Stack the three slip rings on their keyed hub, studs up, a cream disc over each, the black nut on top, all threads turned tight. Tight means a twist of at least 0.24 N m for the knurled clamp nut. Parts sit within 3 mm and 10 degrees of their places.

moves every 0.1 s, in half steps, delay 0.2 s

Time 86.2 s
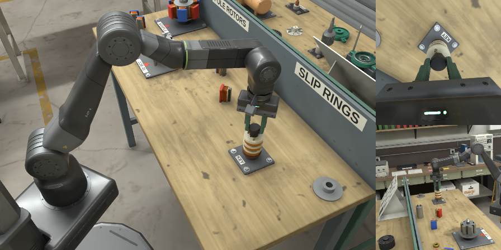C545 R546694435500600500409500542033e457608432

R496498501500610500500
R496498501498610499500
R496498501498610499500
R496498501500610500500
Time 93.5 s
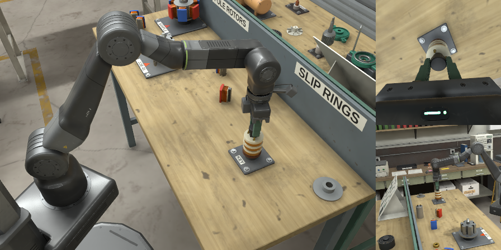C545 R546694435500600499502499400033e457608432

R498498501500602500500
R496498501501608498500
R496498501501610498500
R496498501500610500500
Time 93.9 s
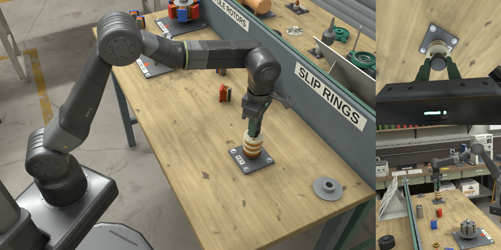C545 R546694435500600500439500421033e457609432

R496498501500610500500
R496498501500610500500
R496498501500610500500
R496498501501610498500
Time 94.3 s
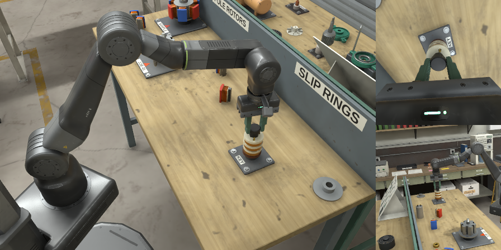C545 R546694435500600500400500492033e457608432

R496498501501610498500
R496498501500610500500
R496498501500610500500
R496498501500610500500
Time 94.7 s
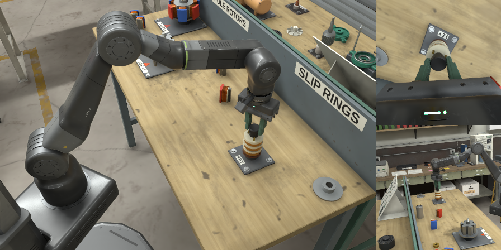C545 R546694435500600500427500568033e457608432

R496498501500610500500
R496498501500610500500
R496498501498610499500
R496498501498610499500
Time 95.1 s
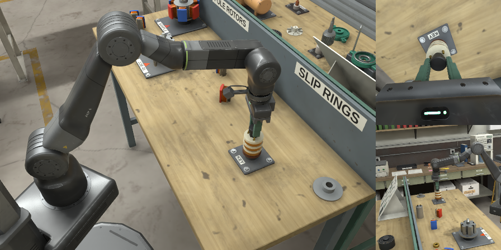C545 R546694435500600500501500600033e457608432

R496498501500610500500
R496498501500610500500
R496498501500610500500
R496498501500610500500
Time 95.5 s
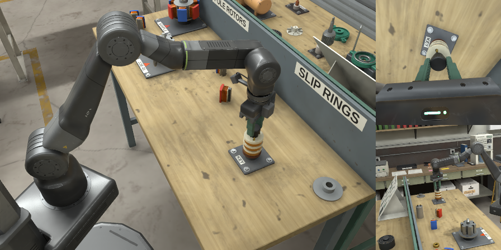C545 R546694435500600500575500567033e457608432

R496498501500610500500
R496498501500610500500
R496498501500610500500
R496498501500610500500
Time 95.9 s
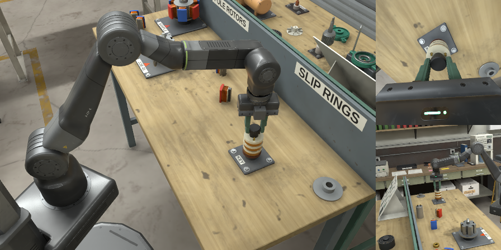C545 R546694435500600500599500490033e457608432

R496498501500606500500
R496498501500592500500
R496498501500574500500
R496498501500544500500
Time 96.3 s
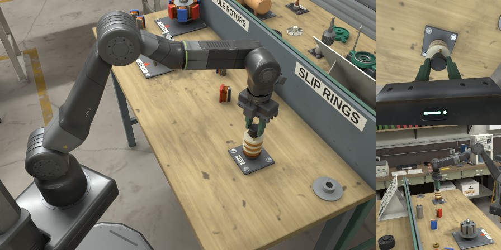C545 R546694435500600500562500421033e457608432

hold
hold
hold
R496498501500502500515
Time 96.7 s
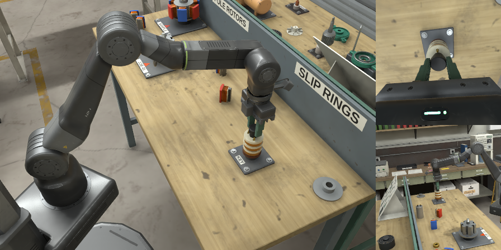C545 R546694435500600500539500408033e457608432

hold
R496498501500500500500
hold
hold
R498498499
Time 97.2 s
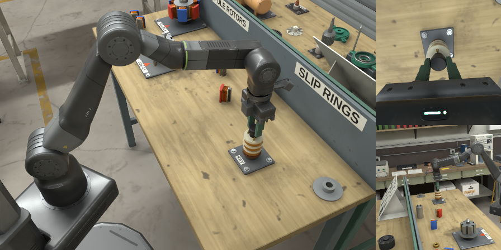C545 R546694435500600500538500408033e457608432

R498498499500484500500
R498498499500456500500
R498498499500428500500
R498498499500406500500
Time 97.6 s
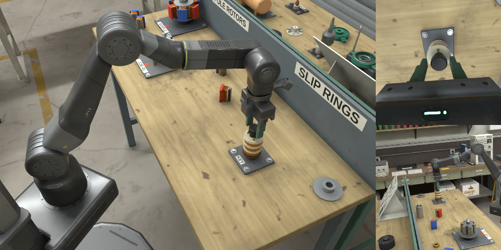C545 R546694435500600500543500410048e457608432

R496498499500394500500
R496498499500392500500
R498498499500392500500
R498498499500392500500
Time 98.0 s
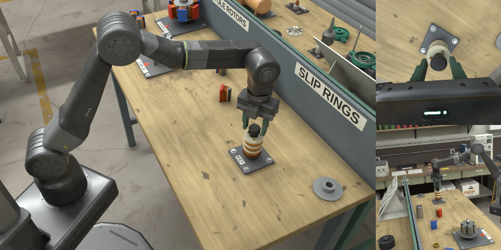C545 R546694435500600500590500456048e457608432

R498498499500392500500
R496498499500392500500
R496498499500392500500
R498498499500392500500
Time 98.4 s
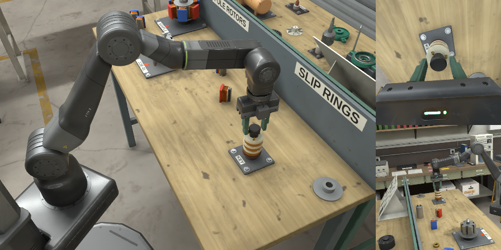C545 R546694435500600500593500536048e457608432

R498498499500390500500
R498498499499390502500
R496498499499392502500
R496500501500392500500
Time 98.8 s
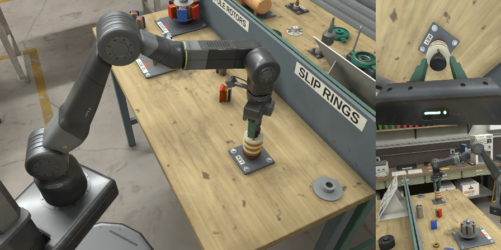C545 R546694435500600500536500593048e457608432

R498498499500392500500
R498498499500392500500
R498498499500392500500
R496498499500392500500
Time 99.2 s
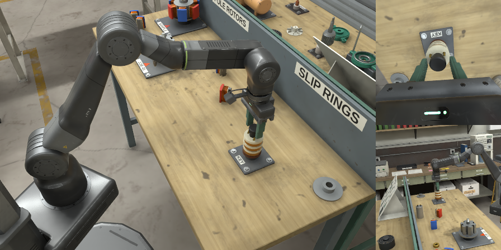C545 R546694435500600500455500589048e457608432

R496498499500392500500
R498498499500392500500
R498498499500392500500
R498498499500392500500
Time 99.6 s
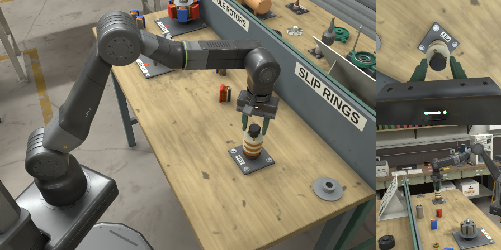C545 R546694435500600500404500528048e457608432

R496498499500390500500
R496498499500390500500
R498498501500392500500
R498498501500392500500
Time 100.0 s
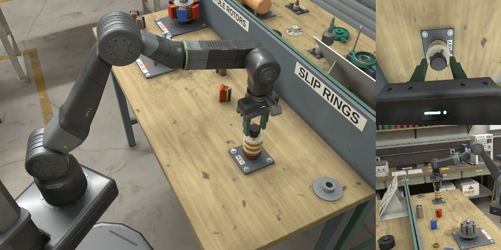C545 R546694435500600500415500447048e457608432

R498498499500400500500
R496498499500416500500
R496498499500442500500
R498498499500474500500
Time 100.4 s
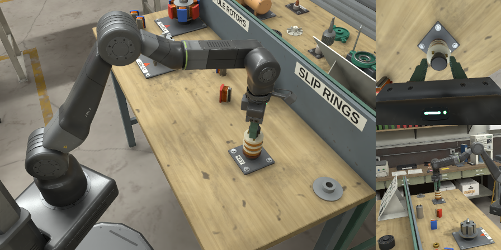C545 R546694435500600500479500402048e457608432

hold
hold
R496498499500502500477
hold
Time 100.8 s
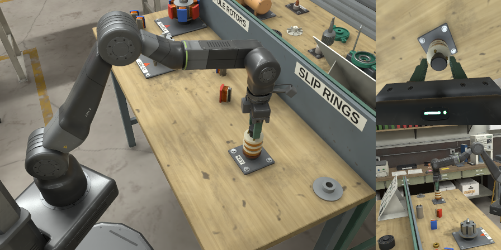C545 R546694435500600499506499400048e457609432

hold
hold
hold
hold
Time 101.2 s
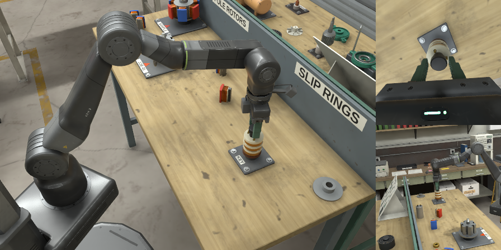C545 R546694435500600499505499400035e457608432

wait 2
R498498501500528500490
R498498501501560498500
R498498501501584498500
R498498501501598498500
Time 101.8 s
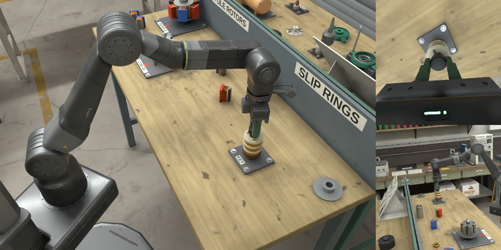C545 R546694435500600499496499400033e457609432

R498498501501604498500
R498498499501606498500
R498498499501606498500
R498498499501606498500
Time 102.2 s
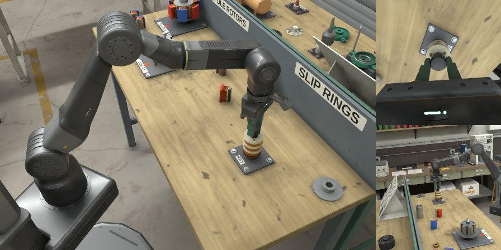C545 R546695435500600500433499426033e457609432

R498498499501606498500
R496498501499604498500
R496498501499604498500
R496498501501606498500
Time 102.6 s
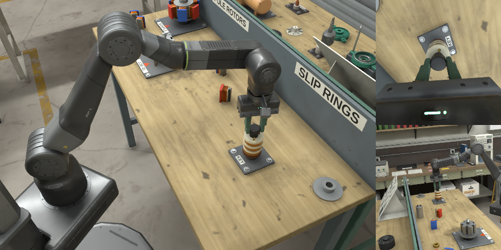C545 R546695435499600500400499498033e457609432

R496498499501606498500
R496498499498604499500
R496498501498604499500
R496498501499606498500
